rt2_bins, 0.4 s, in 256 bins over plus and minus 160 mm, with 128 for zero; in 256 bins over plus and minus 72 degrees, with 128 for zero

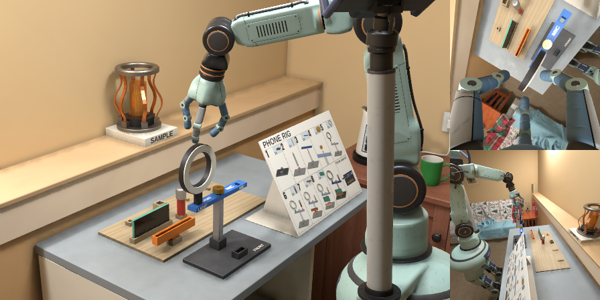R 433 183 1233, 26 -2 -97, -97 4 -26, 59, tips 0 -38 146, 32 19 146, -32 18 147. Base. Camera -494 1313 1719, 56 -75 -34, -80 -60 1

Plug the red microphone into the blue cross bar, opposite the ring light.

0 175 92 109 133 132 108 149 128 128 128 128 128 128 128 128 128 128 128 128
